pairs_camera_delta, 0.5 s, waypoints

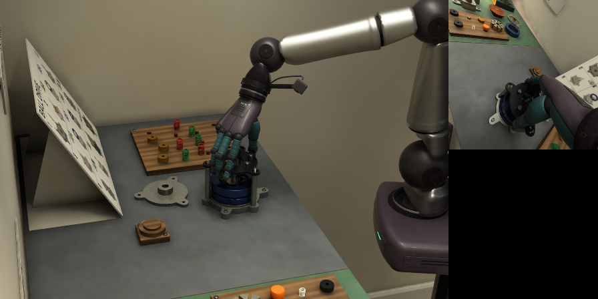R 40 28 1548, 2 88 48, -61 39 -69, 93, tips 10 5 126, 22 115 120, 4 112 124, -12 112 120, -21 38 55. Base. Camera 844, 3 -88 -48

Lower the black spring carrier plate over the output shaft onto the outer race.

position x=+0 y=+11 z=+6 rotation rx=+0.5 ry=-0.4 rz=-0.1 grip=-15 thumb thumb_x=-1 thumb_y=+36 thumb_z=-3 index index_x=-2 index_y=-8 index_z=+4 middle middle_x=+0 middle_y=-15 middle_z=+2 ring ring_x=+3 ring_y=-14 ring_z=+4 little little_x=+0 little_y=+0 little_z=+0 | base forward=+0 left=+1 turn_left=+0.0
